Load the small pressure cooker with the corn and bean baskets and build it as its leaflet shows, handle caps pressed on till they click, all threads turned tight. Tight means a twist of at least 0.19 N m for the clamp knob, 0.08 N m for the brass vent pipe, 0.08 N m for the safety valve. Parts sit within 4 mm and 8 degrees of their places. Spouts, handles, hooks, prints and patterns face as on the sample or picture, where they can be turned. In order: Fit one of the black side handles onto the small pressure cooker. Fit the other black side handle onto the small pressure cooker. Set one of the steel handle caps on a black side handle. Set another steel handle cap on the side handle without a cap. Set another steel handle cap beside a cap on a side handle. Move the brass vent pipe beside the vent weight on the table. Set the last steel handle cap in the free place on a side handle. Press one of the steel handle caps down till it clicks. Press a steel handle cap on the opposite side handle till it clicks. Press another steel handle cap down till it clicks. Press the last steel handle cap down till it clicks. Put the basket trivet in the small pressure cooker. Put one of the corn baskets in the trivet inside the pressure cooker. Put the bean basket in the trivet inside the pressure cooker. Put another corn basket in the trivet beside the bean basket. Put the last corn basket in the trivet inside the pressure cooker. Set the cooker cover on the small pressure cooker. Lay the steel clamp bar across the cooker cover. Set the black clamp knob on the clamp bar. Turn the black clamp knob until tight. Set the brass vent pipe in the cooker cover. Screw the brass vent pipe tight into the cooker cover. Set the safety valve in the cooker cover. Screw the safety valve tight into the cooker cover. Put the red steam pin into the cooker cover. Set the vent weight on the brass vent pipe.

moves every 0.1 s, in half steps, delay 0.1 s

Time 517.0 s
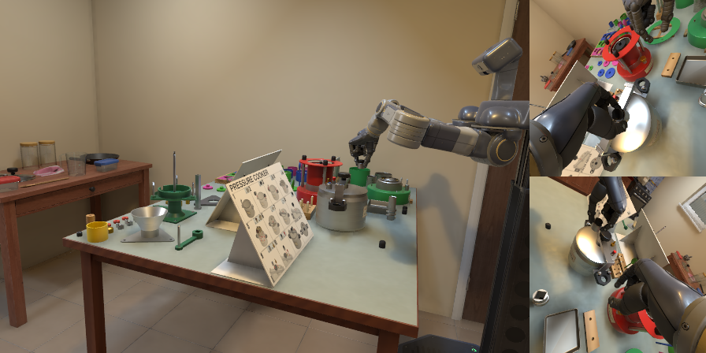C512 R620554651498600500413498450010t515529625i515565626m506543574r490540566l479539559e711527693 L595558602501600500551499414013t516472624i516435625m507455563r490457556l478458550e600517502

R581488556500514497500e587512484 L409504523501520501500e491528531
R579488554500514497500e580514479 L422508519499518501500
R577488551500514497500e576512475 L439522514499516501500
R570488547500512497500e564508475 L459542509501516501500
R556490535501510499500 L477548502501512501500
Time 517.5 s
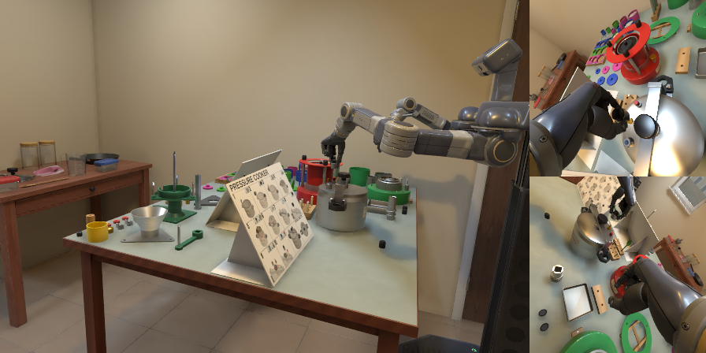C512 R644550668499600499407499464010t515529625i515565626m506543574r490540566l479539559e739531686 L570562609501600499534499406013t515472624i516435625m507455563r490457556l478458550e598526511

R536494521501506499500 L490542498501506501500
R520496509500504497500 L499524499
R507498504
R503498500500500500500
hold
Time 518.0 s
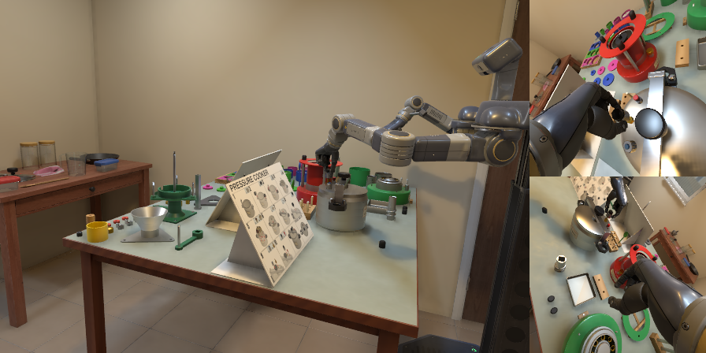C512 R651550673500600499405500469010t515529625i515565626m506543574r490540566l479539559e744532684 L568570610500600500530500404013t516472624i516435625m507455563r490457556l478458550e598530511

hold
L502504493
L500512492499500501500
L500516494
L503516497
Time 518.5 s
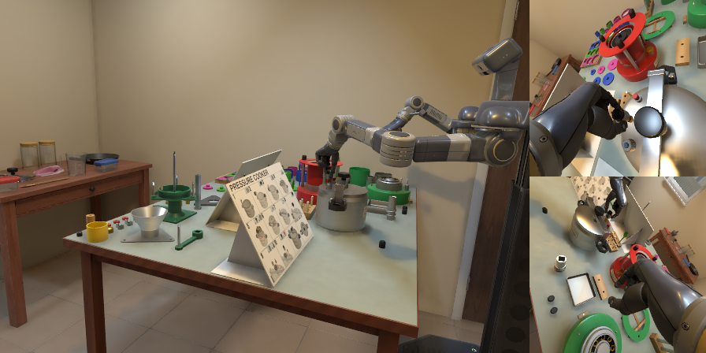C512 R651550673500600499405500469010t515529625i515565626m506543574r490540566l479539559e744533684 L568572609500600499530499405013t516472624i516435625m507455563r490457556l478458550e598531510

L503514497
L500512497
hold
hold
L503498497
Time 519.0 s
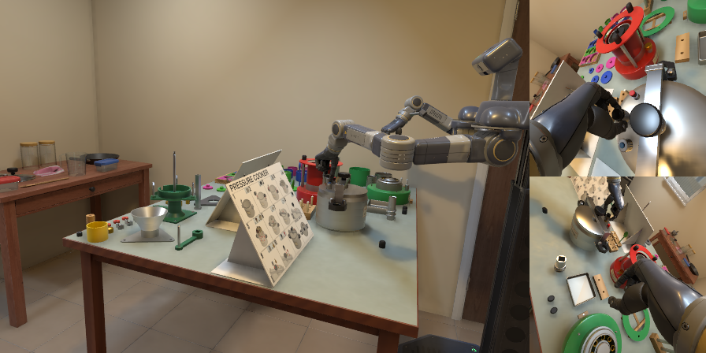C512 R651550673500600499405500468010t515529625i515565626m506543574r490540566l479539559e744533684 L568575609500600499530499405013t516472624i516435625m507455563r490457556l478458550e598533510

hold
Lt502489497i501510497
Lt500496499i500504499
Lt500501500i500499500
Lt500502500i500498500
Lt500503500i501497500
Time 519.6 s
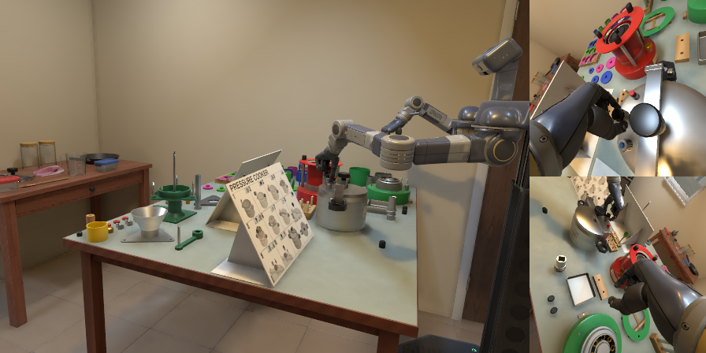C512 R651550673500600499405500469010t515529625i515565626m506543574r490540566l479539559e744533684 L568575609500600499530499405014t516473624i515434626m507455563r490457556l478458550e598533510

Lt500504500i500496500
Lt500504500i500496500m500501505r500500503l500501504
Lm500502507r500501503l500501503
Lt500501500m499501508r500502507l501502506
Lm499500506r500501503l500501503
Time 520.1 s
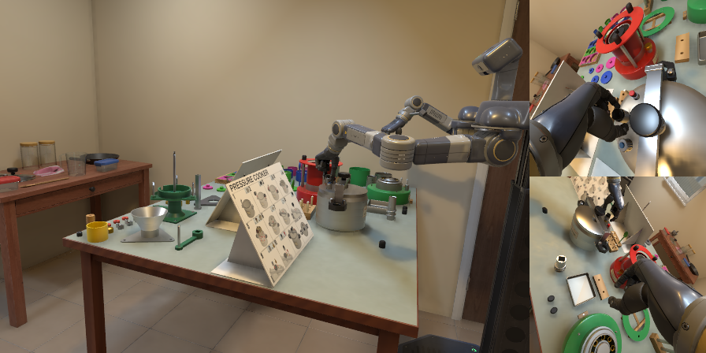C512 R651550673500600499405500469010t515529625i515565626m506543574r490540566l479539559e743533684 L568575609500600499530499405021t515478624i516429626m507456568r490458558l478459553e598533510

Lm500500505
Lm500500502r500500502l500500502
Lm500500502r500500503
hold
Lr500500502l501500502
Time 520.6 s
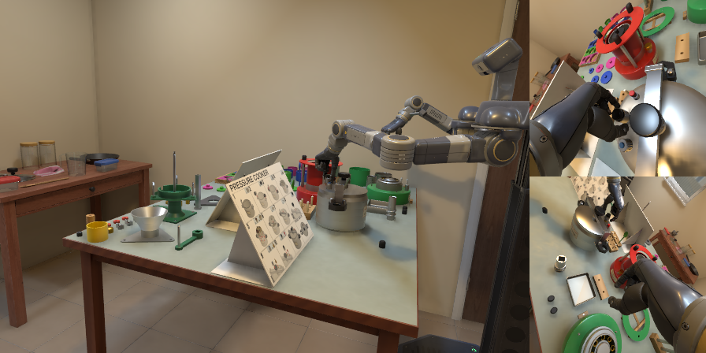C512 R651550673500600499405500469010t515529625i515565626m506543574r490540566l479539559e743533684 L568575609500600499530499405021t515478624i516428626m506457574r490459564l478460558e598533510

Lr500500502
L500488497
L502474496r500501501
L504460493
L506456486501498501500e500472489
L508466468500496500500
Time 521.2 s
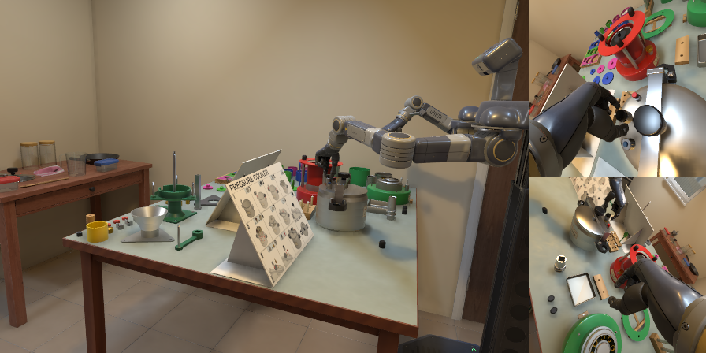C512 R651550673500600499405500469010t515529625i515565626m506543574r490540566l479539559e744533684 L568570608500600499530499405021t515478624i516428626m506457574r490460566l479460559e598531510

L514478448500496500500
L520484425501494499500
L523482409501494499500
L525482402500494500500e530496413
L526482400500492500500e539494413
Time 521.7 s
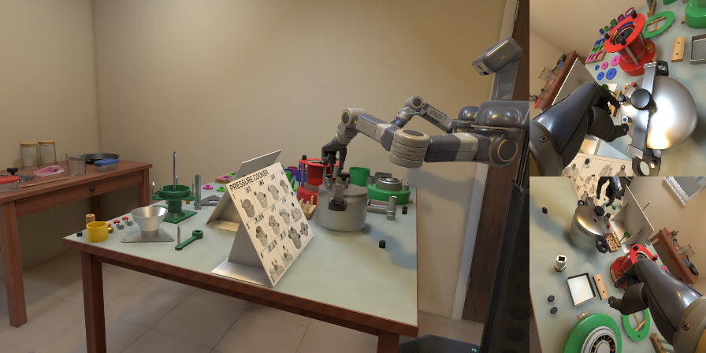C512 R651550673500600499405500468010t515529625i515565626m506543574r490540566l479539559e744533684 L572564593499600500534500406021t515478624i516428626m506457574r490460566l479460559e601529494

L526482400499492499500e543498418
L526482400499494499500e550500419
L526480400499494499500
L526480400500492500500
L526482400500492500500
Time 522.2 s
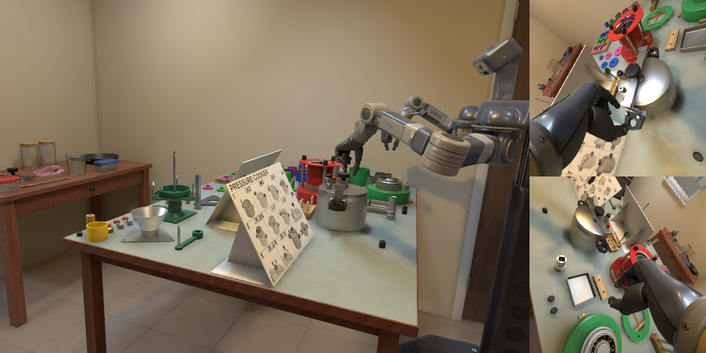C512 R651550673500600499405500469010t515529625i515565626m506543574r490540566l479539559e743533684 L580558562499600500542500409021t515478624i516428626m506457574r490460566l479460559e619529466

L526482400499494499500e571510438
L526482400499494499500e573506446
L526482400499492499500e576510452
L526482400501492499500e580512459
L526482403501494499500
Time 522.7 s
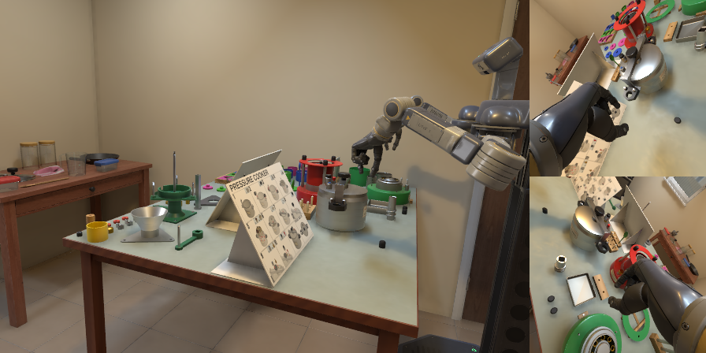C512 R651550673500600499405500468010t515529625i515565626m506543574r490540566l479539559e743532684 L587553534499600500548500413021t515478624i516428626m506457574r490460566l479460559e641533451

L523484409499494499500
L522486418499494499500
L515488441
L509492463499498499500
L505496485
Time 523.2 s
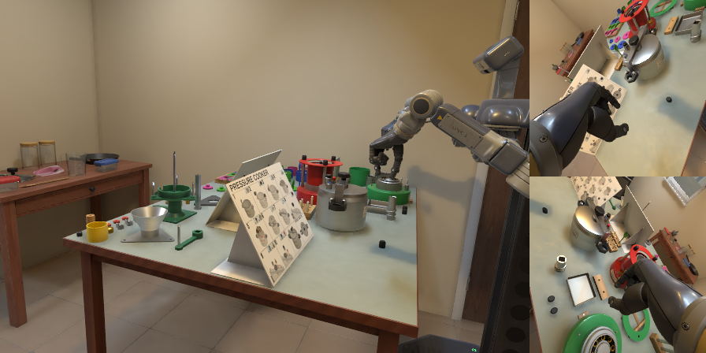C512 R651550673500600500405500469010t515529625i515565626m506543574r490540566l479539559e744532684 L592550514500600501552501415021t515478624i516428626m506457574r490460566l479460559e654537447

hold
hold
hold
hold
hold
L503500500
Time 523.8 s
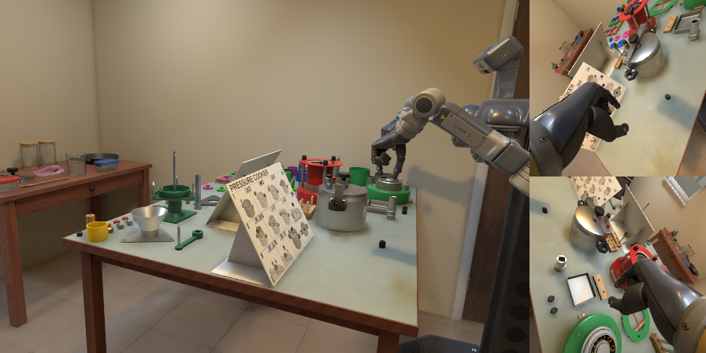C512 R651550673500600500405500469010t515529625i515565626m506543574r490540566l479539559e744532684 L593549513500600500553500415021t515478624i516428626m506457574r490460566l479460559e655536447

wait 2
Rt500497500i500503500 Lt500504500i500496500
Rt500488500i500511500 Lt500512500i500488500
Rt500480500i500519500 Lt500520500i500480500
Rt500475500i500525500 Lt500525500i500475500
Rt500473499i500527499 Lt500522499i500481499
Rt500479499i500520499 Lt500515498i500486497
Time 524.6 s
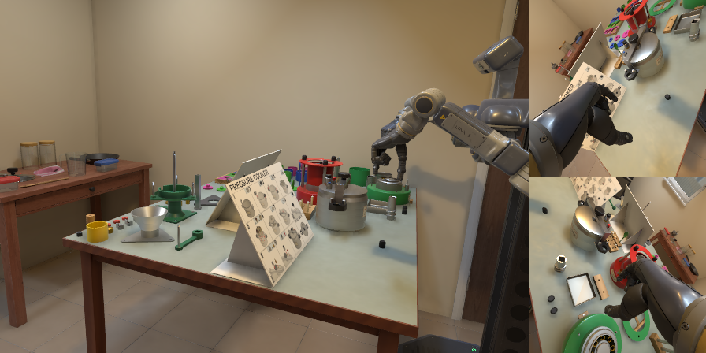C512 R651550673500600500405500469043t515507625i515587626m506544574r490540566l479539559e744532684 L593549513500600500553500415057t515501625i515403626m506456574r490460566l479460559e655536447

Rt500485498i500514497 Li500494498
Lt500503499
hold
hold
hold
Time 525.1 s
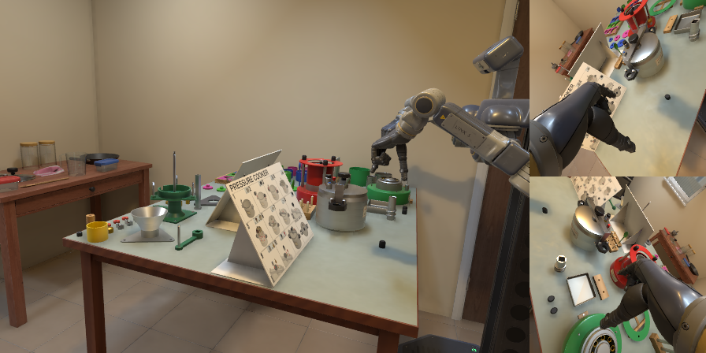C512 R651550673500600500405500469069t515488623i515602625m506544574r490540566l479539559e744532684 L593549513500600500553500415071t515512623i515396624m506456574r490460566l479460559e655536447

hold
hold
hold
hold
hold
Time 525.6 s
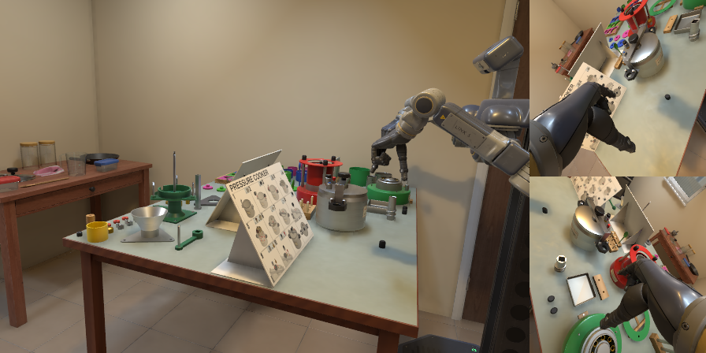C512 R651550673500600500405500469070t515488623i515602625m506544574r490540566l479539559e744532684 L593549513500600500553500415071t515512623i515396624m506456574r490460566l479460559e655536447

hold
hold
hold
hold
hold
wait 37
done
